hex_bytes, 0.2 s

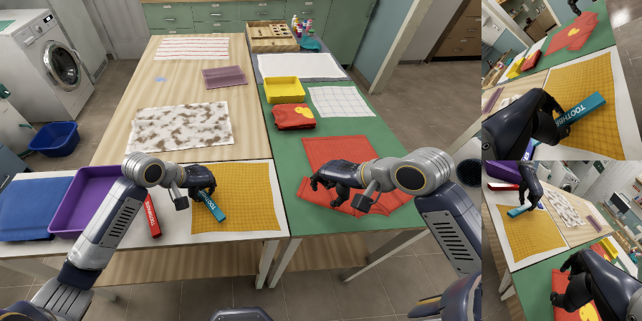R 220 495 301, 0 100 0, -61 0 79, 28, tips 15 17 124, 15 76 125, 7 44 74, -10 40 66, -22 39 59. L -110 575 346, 0 100 0, -78 0 -62, 9, tips 15 -30 124, 15 -64 125, 7 -45 63, -10 -43 56, -22 -41 51. Base. Camera 621, 0 76 65, 100 0 0

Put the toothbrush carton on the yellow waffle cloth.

800800800800800800B6B80080080080080080080080080080080080080080080086175E7F97F580B64AFFF800800800800800800800800800800800800800800800800800800
